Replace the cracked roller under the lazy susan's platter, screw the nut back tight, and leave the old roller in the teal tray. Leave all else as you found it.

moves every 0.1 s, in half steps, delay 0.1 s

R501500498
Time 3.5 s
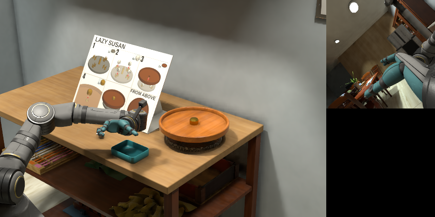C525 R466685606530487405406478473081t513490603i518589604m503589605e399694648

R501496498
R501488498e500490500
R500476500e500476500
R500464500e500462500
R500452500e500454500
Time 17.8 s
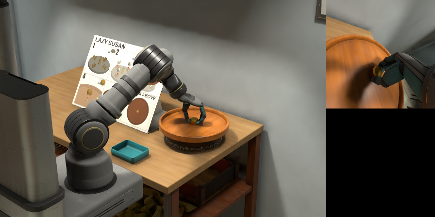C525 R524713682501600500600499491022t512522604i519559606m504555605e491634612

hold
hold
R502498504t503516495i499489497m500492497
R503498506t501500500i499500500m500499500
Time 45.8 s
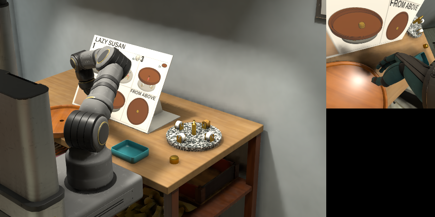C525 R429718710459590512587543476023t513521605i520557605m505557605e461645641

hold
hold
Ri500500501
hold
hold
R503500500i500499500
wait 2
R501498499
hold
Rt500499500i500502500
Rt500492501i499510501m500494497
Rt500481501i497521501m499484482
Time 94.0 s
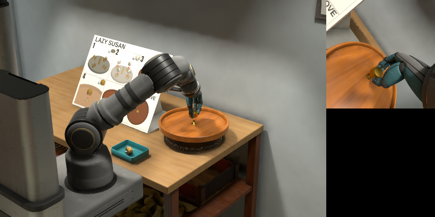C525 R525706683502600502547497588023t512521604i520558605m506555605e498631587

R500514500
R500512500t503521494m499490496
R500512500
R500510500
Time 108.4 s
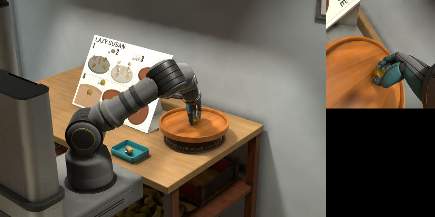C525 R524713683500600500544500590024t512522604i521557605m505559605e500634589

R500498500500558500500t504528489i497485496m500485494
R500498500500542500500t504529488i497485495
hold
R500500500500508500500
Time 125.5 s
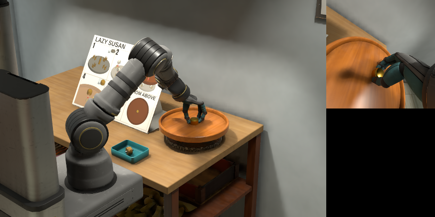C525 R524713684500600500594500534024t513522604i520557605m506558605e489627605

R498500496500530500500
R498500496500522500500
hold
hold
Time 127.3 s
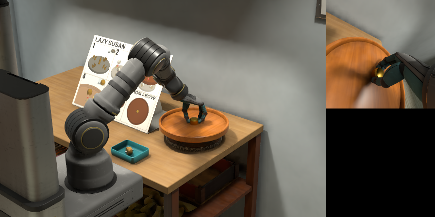C525 R524713684501600501598499518025t513520604i520558606m506559606e488628609

R500500500t500499500i500502500m500502499
Rt500497500i500503500m500503500
Rt500491500i499508500m500508500
Rt500491500i500509500
hold
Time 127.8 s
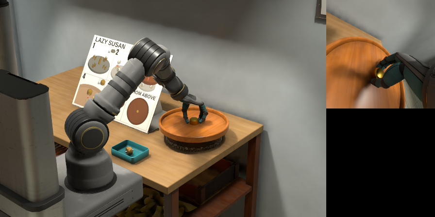C525 R524713684501600501598499518034t513516604i520562606m506563606e488628609

Rt500497500i500503499m499502499
hold
Rt500501500i500499500m499499500
R501500499499482501500m500499500
R500500497499454501500
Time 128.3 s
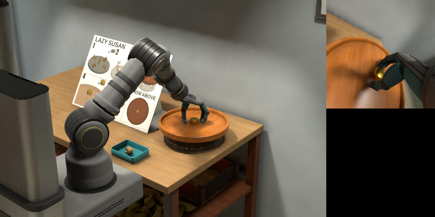C525 R524713684501600501598499518046t513510604i520569605m505569605e488628609

R501500496499428501500
R498500496500416500500
R500500497500412500500
R499500499500412500500
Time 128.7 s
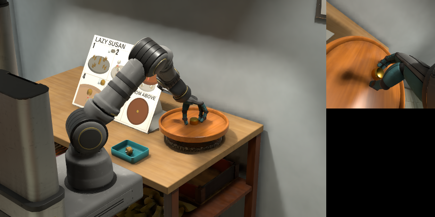C525 R524714684500600500586500550045t513511604i520568606m505568605e489626602

R501500499501424501500
R503498500503444500500
R503498500503466500500
R501498501500480500500
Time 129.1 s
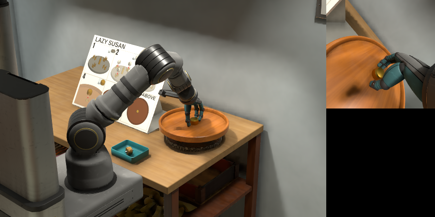C525 R524714683500600500555500584045t513511604i520568606m505568605e495628594

R500500500
hold
hold
Rt500501500
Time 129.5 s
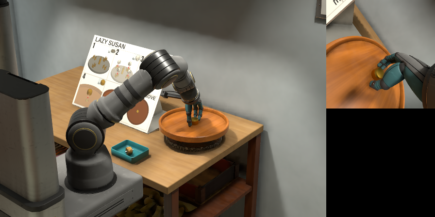C525 R524713683500600500547500588045t513511604i520568606m505568605e497631591

R500500500501506501500t500503500i500499500m500499500
R501500501501512501500t500512499i499494499m500495499
R500500503500512500500t500505500i500495500m500495500
Rt500504500i500495500m500495500
R500498500t500502500i500496500m500496500
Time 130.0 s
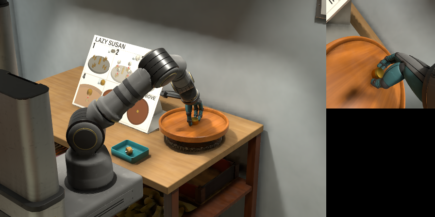C525 R524714684500600500552500586033t513518604i520563605m505564605e496629593

Rt500503500i500495500m500496500
Ri500495500m500495500
Rt500503500i500495500m500498500
Rt500498500i500497500m500501500
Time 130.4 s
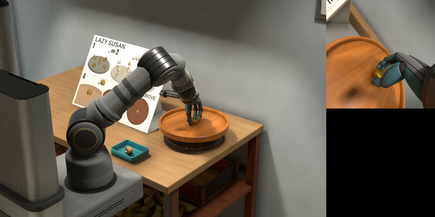C525 R524713684500600500552500585028t513519604i520559605m505560605e496629593

Rt501511497i499495498m500495498
Rt502523493i499489497m500488496
Rt502524493
R500500500500502500500t502521493
R500500500500504500500
R500500500500510500500
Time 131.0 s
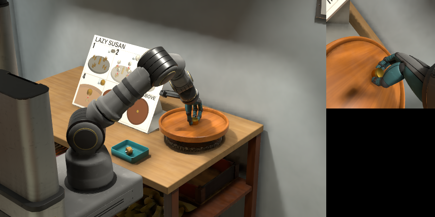C525 R524713684500600500553500585024t513521604i521557605m506559605e495629593

R500500500500516500500m499489496
R500500500500528500500
R500500500500540500500
R500500500500552500500t503522493i498489497m499488496
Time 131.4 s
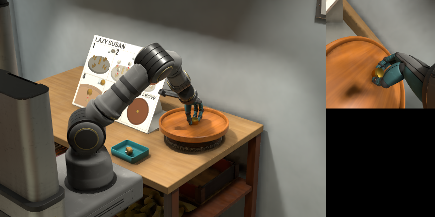C525 R524714684500600500562500578024t513522604i521557605m505559605e493627595

R500498500500556500500t503524492i497488496m500487496
R500498500500542500500t504526490i497486495m500486494
Rt504529488i497485495m500484494
hold
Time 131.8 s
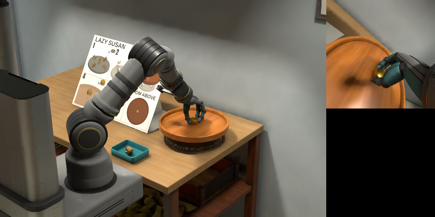C525 R524713684500600500582500557024t513522604i520557605m506559605e489625602

hold
hold
R501500499500506500500
R501500499500516500500
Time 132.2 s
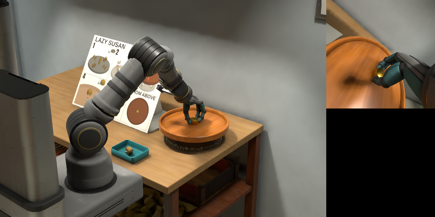C525 R524713684500600500582500557024t513522604i520557605m506559605e489625602

R501500499500526500500
R501500499500530500500
R500500497500532500500
R500500497500532500500
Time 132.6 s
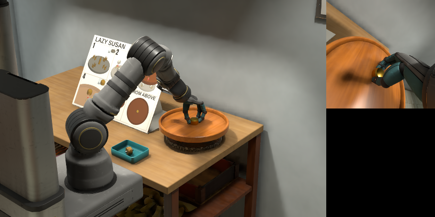C525 R524713684500600500591500542024t513522604i520557605m506559605e488625605

R500500497500532500500
R500500497500532500500
R499500499500526500500
hold
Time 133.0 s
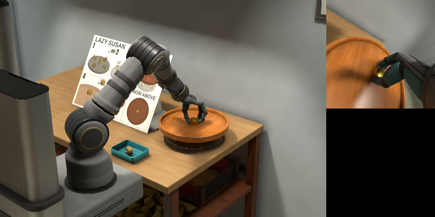C525 R524714684500600500597500526024t513522604i520557605m506559605e487626607

hold
R500500497499502501500
hold
hold
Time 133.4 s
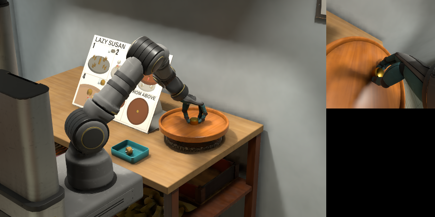C525 R524714684500600500598500521024t513522604i520557605m506559605e487627609

hold
R500500497500528500500
R500500497500558500500
R499500499500580500500
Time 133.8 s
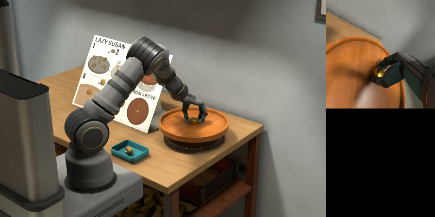C525 R524713684500600500599500514024t514522604i520557605m506559605e487627609

R499500499500582500500
R499500499500558500500
hold
hold
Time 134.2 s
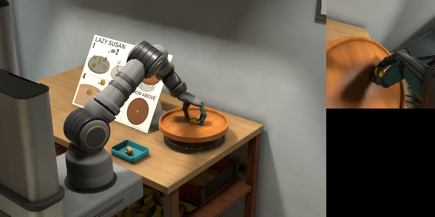C525 R524714684500600500596500471024t514522604i520557605m506559605e486633618

hold
R499500499500528500500
R499500499500556500500
R499500499499578501500
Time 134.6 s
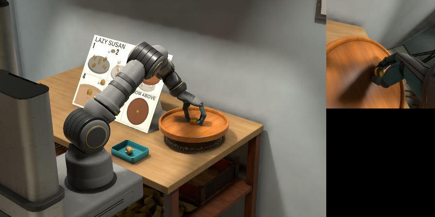C525 R524714684501600500593500463023t514522604i520557605m506559605e486634619

R499500499499578501500
R497500497500556500500t501528489i498484495m499485494
R497500497500530500500
hold
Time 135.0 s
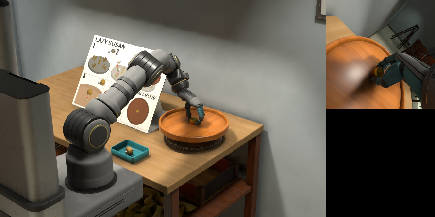C525 R525714684500600500570499429023t514522604i520557605m505558605e485644628

hold
hold
R500498497500500500500
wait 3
Rt501525491i498486496m500488495
Rt500511497i499494498m500495498
Rt500499500i500501500m500501500
Rt500499500
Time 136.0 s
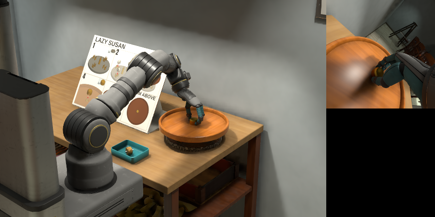C525 R525713684501600499568499427024t514521604i521557605m505559605e485645628

Rt500499500i500502500m500502500
Rt500499500i500502500m500502500
Rt499496500i499504500m500504500
Rt499489500i499510500m500510500
Ri499508500m500508500
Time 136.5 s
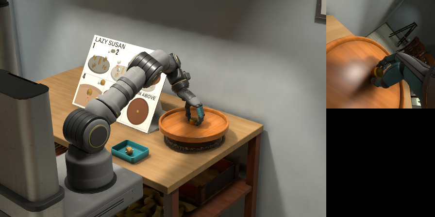C525 R524713684501600499568499427035t514516604i521563605m505564605e485645628

Rt499494500m500504500
hold
hold
R500500500500498500500t500501500i500499500
R500500500501472501500
